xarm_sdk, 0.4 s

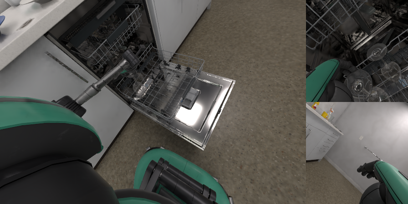R 672 -259 842, 57 11 -81, 79 19 58, 96, tips 15 -12 123, 22 106 124, 3 106 126, -13 106 122, -28 104 102. L 532 498 506, 0 7 -100, -8 -99 -7, 49, tips 15 -14 124, 24 -83 125, 6 -73 124, -10 -43 56, -22 -42 51. Base. Head 32 40. Camera 267 45 991, 27 41 -87, 47 -85 -25
right.set_servo_cartesian([672.0, -259.4, 841.7, 144.3, 1.5, 102.6])
right.set_gripper_position(850)
right.move_thumb(14.7, -12.1, 122.8)
right.move_index(21.5, 105.7, 124.1)
right.move_middle(3.5, 106.2, 125.7)
right.move_ring(-12.9, 106.3, 121.7)
right.move_little(-27.9, 104.1, 102.4)
left.set_servo_cartesian([532.1, 497.7, 506.0, -175.9, 0.1, -4.8])
left.set_gripper_position(433)
left.move_thumb(15.2, -14.2, 123.9)
left.move_index(23.7, -82.8, 125.1)
left.move_middle(6.0, -73.5, 123.9)
left.move_ring(-10.2, -43.4, 55.6)
left.move_little(-22.0, -41.9, 50.8)
base.move(0.0, 0.0, 0.0)
head.move(32.0, 39.9)

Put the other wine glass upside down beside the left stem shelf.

right.set_servo_cartesian([671.9, -259.5, 841.7, 144.3, 1.5, 102.6])
right.move_thumb(14.7, -12.2, 122.7)
right.move_index(21.5, 106.0, 124.7)
right.move_middle(3.5, 106.4, 125.7)
right.move_little(-27.8, 104.2, 102.4)
left.set_servo_cartesian([529.9, 536.1, 479.7, -176.4, -3.7, -5.2])
left.set_gripper_position(305)
left.move_thumb(16.7, -30.5, 122.3)
left.move_index(21.9, -69.4, 124.7)
left.move_middle(6.0, -70.8, 123.7)
left.move_ring(-10.3, -43.7, 55.4)
left.move_little(-21.6, -41.9, 50.8)
head.move(31.9, 39.8)
